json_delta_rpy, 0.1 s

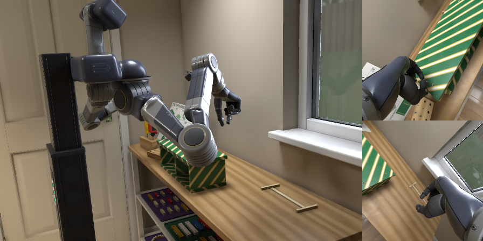R 403 -260 1092, 0 0 -100, 97 26 0, 7, tips 15 31 125, 15 62 125, 6 44 74, -10 40 66, -21 39 60. L 420 307 946, -1 1 -100, -82 57 1, 0, tips 18 -36 106, 19 -53 107, 7 -44 64, -10 -42 57, -22 -41 52. Base. Camera -253 -1188 1330, 45 87 -20, 88 -47 -6

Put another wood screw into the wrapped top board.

{"right": {"position": {"x": 0.0, "y": 0.3, "z": 0.1}}, "left": {"position": {"x": -0.3, "y": -0.1, "z": -0.3}}}
